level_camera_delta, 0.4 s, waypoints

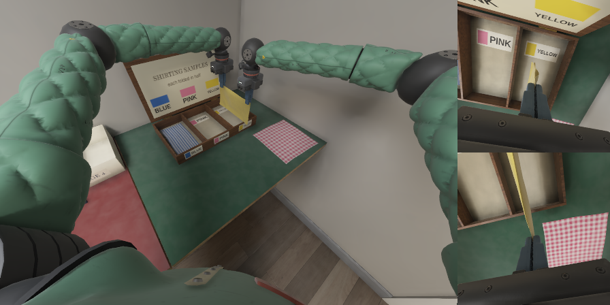R 93 415 696, 0 100 -1, 79 0 61, 2. L -34 414 863, 0 100 -1, 79 1 61, 2. Base. Head 13 48. Camera 1439, 0 75 67, 100 0 0

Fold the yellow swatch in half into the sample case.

R516506583501516500499 L518504584501500500499 B500500500
